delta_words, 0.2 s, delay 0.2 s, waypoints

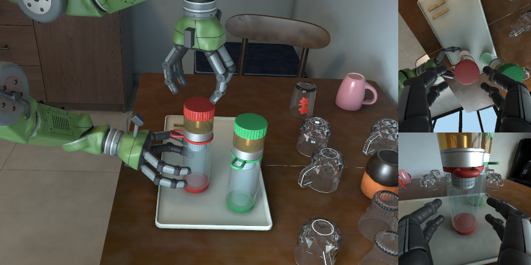R -1 588 753, 97 18 -14, -14 0 -99, 84, tips 18 -50 146, 18 50 147, -18 50 147, -18 -50 146. L 17 406 758, 3 100 -1, 90 -3 -43, 67, tips 19 41 146, 18 -41 147, -18 -41 146, -18 41 146. Base. Camera 656, 2 56 83, 100 -4 0

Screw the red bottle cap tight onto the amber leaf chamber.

R left 58 up 29 away 8 tipaway 0 open 1t500500501i500501500m500500500r500499501 L left 24 up 29 away 31 tipnear 1 tipright 11 open 9t500505501i500496500m500496500r500504500 B500500500
